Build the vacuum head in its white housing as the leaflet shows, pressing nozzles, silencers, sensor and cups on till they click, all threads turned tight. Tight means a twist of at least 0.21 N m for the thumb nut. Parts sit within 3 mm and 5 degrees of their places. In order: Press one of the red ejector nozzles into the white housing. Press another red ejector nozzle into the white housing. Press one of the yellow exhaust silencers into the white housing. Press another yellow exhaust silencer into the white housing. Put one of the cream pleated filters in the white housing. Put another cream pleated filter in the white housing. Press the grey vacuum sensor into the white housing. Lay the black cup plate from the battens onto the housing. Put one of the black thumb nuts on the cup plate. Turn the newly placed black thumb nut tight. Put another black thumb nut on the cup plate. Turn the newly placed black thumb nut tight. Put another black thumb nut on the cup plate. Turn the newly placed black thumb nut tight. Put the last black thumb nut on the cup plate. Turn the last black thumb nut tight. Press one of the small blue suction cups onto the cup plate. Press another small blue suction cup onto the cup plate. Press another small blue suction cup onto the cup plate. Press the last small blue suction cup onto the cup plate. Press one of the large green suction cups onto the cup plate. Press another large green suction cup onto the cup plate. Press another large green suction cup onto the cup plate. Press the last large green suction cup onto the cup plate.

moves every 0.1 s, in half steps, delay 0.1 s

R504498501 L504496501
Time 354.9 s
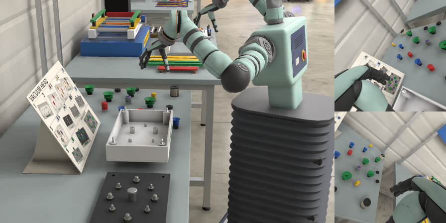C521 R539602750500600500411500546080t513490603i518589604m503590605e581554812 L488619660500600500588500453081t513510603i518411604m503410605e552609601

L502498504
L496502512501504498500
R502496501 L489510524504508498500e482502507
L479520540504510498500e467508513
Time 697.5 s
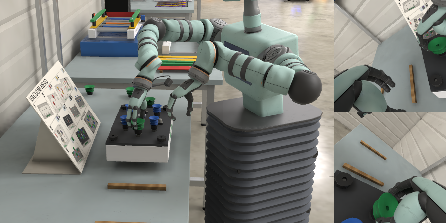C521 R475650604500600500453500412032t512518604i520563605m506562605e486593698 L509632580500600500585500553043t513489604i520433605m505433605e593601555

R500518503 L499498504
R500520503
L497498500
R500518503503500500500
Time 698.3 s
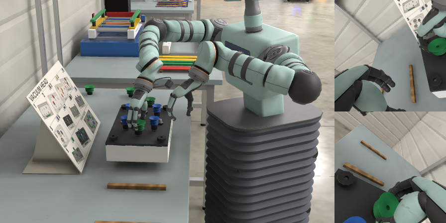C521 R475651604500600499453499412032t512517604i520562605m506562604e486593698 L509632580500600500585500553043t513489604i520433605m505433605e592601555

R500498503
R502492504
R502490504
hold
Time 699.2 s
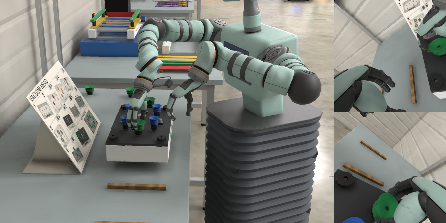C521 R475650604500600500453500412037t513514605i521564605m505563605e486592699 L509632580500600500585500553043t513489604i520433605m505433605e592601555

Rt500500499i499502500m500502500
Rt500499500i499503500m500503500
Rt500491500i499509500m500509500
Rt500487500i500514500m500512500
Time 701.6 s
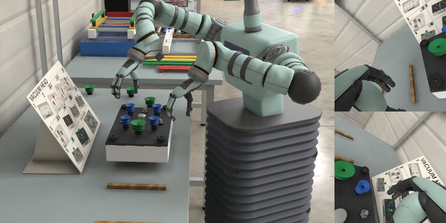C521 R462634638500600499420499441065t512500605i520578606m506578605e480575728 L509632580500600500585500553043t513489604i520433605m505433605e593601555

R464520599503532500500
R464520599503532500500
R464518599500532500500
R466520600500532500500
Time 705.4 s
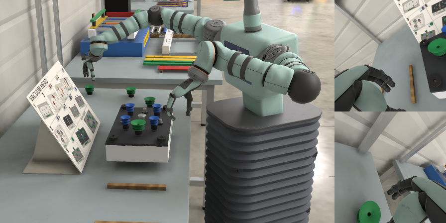C521 R406665780500600500447500585065t512500605i520578606m506578605e487593780 L509632581500600500585500553043t513489604i520433605m505433605e593601555

R501510498
R500524500t500502500i500498500m500497500
R498542499t500508500i500493500m500491500
R497554498t500512500i500489500m500488500
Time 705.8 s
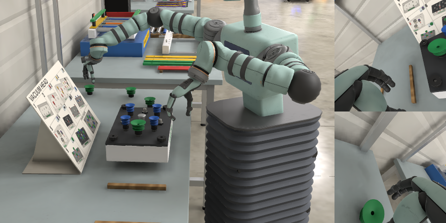C521 R406671780500600500447500585060t512503605i520576606m506575605e485596778 L509632580500600500585500553043t513489604i520433605m505433605e593601555

R498548499t500511500i500489500m500488500
R501530498500500500500t500509500i500496500m500495500
R503512500t500497500i500495500m500501500
Rt501513498i499492499m500493498
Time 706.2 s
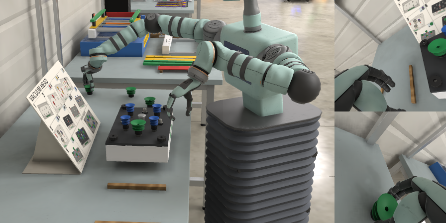C521 R405679779500600500447500585040t512513605i520566606m506566605e484601776 L509632581500600500585500553043t513489604i520433605m505433605e593601555

Rt503529492i499484497m499484496
Rt504541484i498479494m499478493
Rt503532488i498482495m499483494
Rt502526492i498485497m500485496
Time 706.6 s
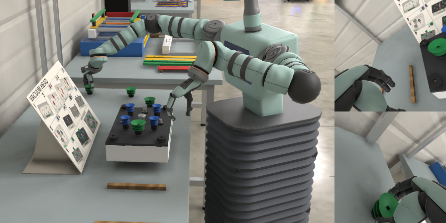C521 R405679779500600500447500585028t513519604i520560605m505560604e484601776 L509632581500600500585500553043t513488604i520433605m505433605e593601555

R502496497t501516496i499490498m500490498
R506492489t500507499i500495499m500495499
R511488476t500501500i501499500m500499500
R521480453500498500500t499500500i501500500m499500500
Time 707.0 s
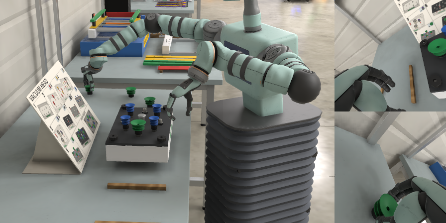C521 R406678777500600500447500585028t513518604i520559605m505559605e484600776 L509632581500600500585500553043t513489604i520433605m505433605e593601555

R528472431500496500500i500501500m500501500
R533466414500496500500t500501500
R536464407500496500500t500503500i500498500m500498500e493464477
R536462404500496500500t501502500m500497500e489466469
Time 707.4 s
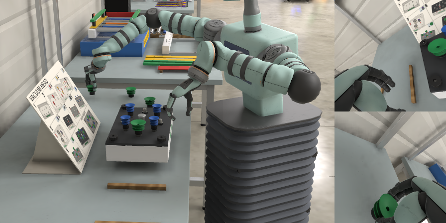C521 R413672759499600500444499583031t512517604i520560605m505560605e484593774 L509632581500600500585500553043t513489604i520433605m505433605e592601555

R537462402500496497500e490474470
R537464402500496497500t501502500
R539464404500496500500t500502500i500499500m500498500
R537464402500496500500
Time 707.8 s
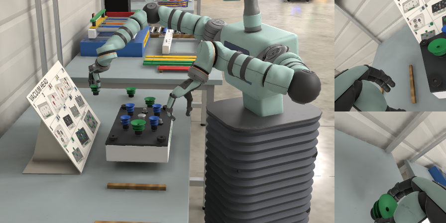C521 R421664738499600500441499581031t513516605i520560605m505560606e482587768 L509632580500600500585500553043t513489604i520433605m505433605e593601555

R537464402500496497500
R537464402500494497500
R536462404
R538464405500496500500m500499499
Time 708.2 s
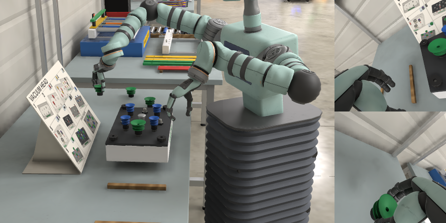C521 R429657716500600501438499579032t513515605i520560606m505560606e479582756 L509632580500600500585500553043t513488604i520433605m505433605e592601555

R538464405500496500500
R535464406498494499500t500502500
R535464406498494499500
R536464407500496500500
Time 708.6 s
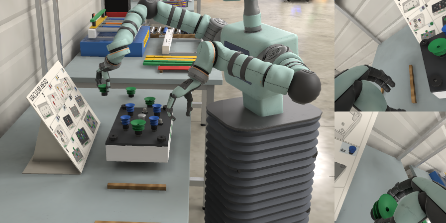C521 R436650695500600500435500576033t512515605i520560606m505560605e479578741 L509632580500600500585500553043t513489604i520433605m505433605e593601555

R536464407500496500500
R538464405498494499500
R538464405
R536466407499496502500
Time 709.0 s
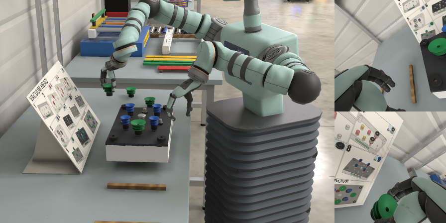C521 R444642674500600501433500574033t512515605i520560606m505560605e481575724 L509632580500600500585500553043t513489604i520433605m505433605e593601555

R536464407499494502500
R536464407500494500500
R535464408500494500500
R535464408e541512418
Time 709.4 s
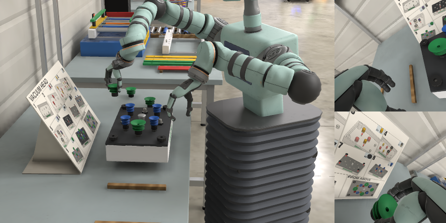C521 R452635652500600501430499572033t512514605i520560606m505560605e489573705 L509632580500600500585500553043t513489604i520433605m505433605e592601555

R535468408497496500500
R533480417497494500500
R529490429
R519502452499498502500
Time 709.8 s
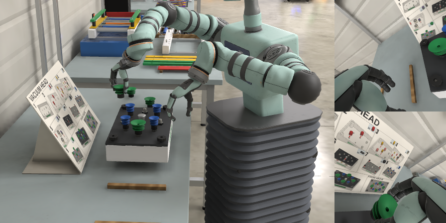C521 R459631633501600501428500570033t512514605i520560606m505560605e499578688 L509632580500600500585500553043t513489604i520433605m505433605e592601555

R511512476499498502500
R505520494
R502526501499498502500
R500528503
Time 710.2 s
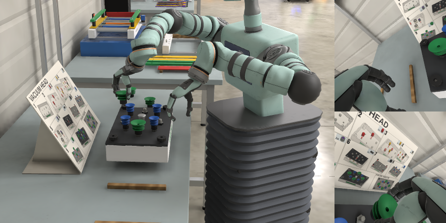C521 R461636629500600500428500569033t512514605i520560606m505560605e501582684 L509632580500600500585500553043t513489604i520433605m505433605e592601555

R503524502500498500500
R503514502
hold
hold
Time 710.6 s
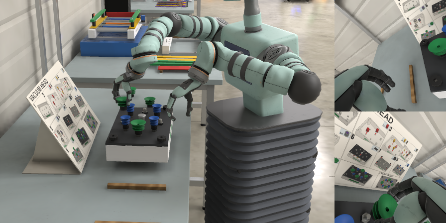C521 R461639629500600501427500568033t512514605i520560606m505560605e501584684 L509632580500600500585500553043t513489604i520433605m505433605e592601555

hold
hold
hold
R501496508
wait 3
